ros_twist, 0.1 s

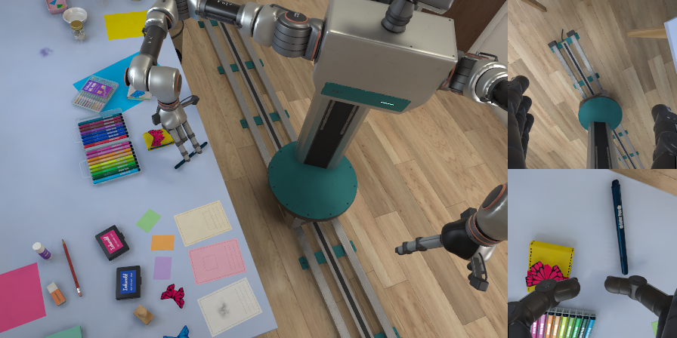R 323 -549 76, 5 5 -100, 61 79 7, 23, tips 0 -21 129, 23 100 132, 0 19 130, -23 102 129. L 661 129 368, 0 0 -100, 0 -100 0, 126, tips 0 76 145, 23 -74 147, 0 -74 147, -23 -74 147. Base. Camera 1004 -279 1115, -52 0 -86, -19 98 11

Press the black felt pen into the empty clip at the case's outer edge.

right_twist: {linear: {x: -0.037, y: 0.200, z: -0.036}, angular: {x: 0.01, y: 0.00, z: 0.32}}
right_gripper: {position: 0.023}
right_thumb: {thumb_x: 0.000, thumb_y: 0.000, thumb_z: 0.000}
right_index: {index_x: 0.000, index_y: 0.000, index_z: 0.000}
right_middle: {middle_x: 0.000, middle_y: 0.000, middle_z: 0.000}
right_ring: {ring_x: 0.000, ring_y: 0.000, ring_z: 0.000}
left_twist: {linear: {x: 0.000, y: 0.000, z: 0.000}, angular: {x: 0.00, y: 0.00, z: 0.00}}
left_gripper: {position: 0.126}
left_thumb: {thumb_x: 0.000, thumb_y: 0.000, thumb_z: 0.000}
left_index: {index_x: 0.000, index_y: 0.000, index_z: 0.000}
left_middle: {middle_x: 0.000, middle_y: 0.000, middle_z: 0.000}
left_ring: {ring_x: 0.000, ring_y: 0.000, ring_z: 0.000}
cmd_vel: {linear: {x: 0.000, y: 0.000}, angular: {z: 0.00}}
